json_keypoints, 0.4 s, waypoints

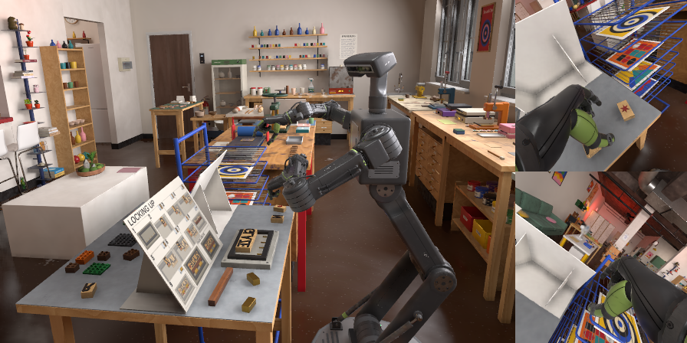R 471 -228 318, 50 7 -86, 86 5 50, 37, tips 15 11 124, 15 82 126, 6 44 74, -10 40 66, -22 40 59. L 392 -104 79, -7 -27 -96, -93 36 -3, 43, tips 15 -8 124, 15 -86 126, 7 -44 74, -10 -40 66, -21 -39 59. Base. Camera 333 1561 657, 9 -96 -26, -100 -8 -2
{"right": {"points": [411.1, -236.4, 421.5, 446.8, -229.6, 303.7, 495.6, -226.7, 332.2], "thumb": [14.8, 11.4, 124.4], "index": [14.7, 82.3, 125.6], "middle": [6.4, 43.7, 73.9], "ring": [-10.1, 40.0, 66.2], "little": [-21.6, 39.5, 59.2]}, "left": {"points": [400.9, -70.8, 194.4, 363.1, -92.3, 78.3, 421.4, -114.8, 80.3], "thumb": [14.6, -7.6, 124.3], "index": [14.6, -86.4, 125.8], "middle": [6.6, -43.8, 74.2], "ring": [-10.0, -40.3, 66.3], "little": [-21.0, -39.0, 59.4]}, "base": [0.0, 0.0, 0.000]}

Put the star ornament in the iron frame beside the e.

{"right": {"points": [411.0, -236.3, 421.7, 446.8, -229.6, 303.9, 495.7, -226.6, 332.7], "thumb": [14.8, 11.9, 124.4], "index": [15.0, 83.1, 125.5], "middle": [6.4, 43.7, 74.0], "little": [-21.0, 39.7, 58.7]}, "left": {"points": [392.7, -112.0, 186.4, 349.3, -141.8, 74.1, 406.5, -166.7, 76.0], "thumb": [14.7, -7.2, 124.3], "index": [14.6, -86.6, 125.8], "middle": [6.6, -43.8, 74.3], "ring": [-10.0, -40.4, 66.2], "little": [-20.7, -38.9, 59.4]}}
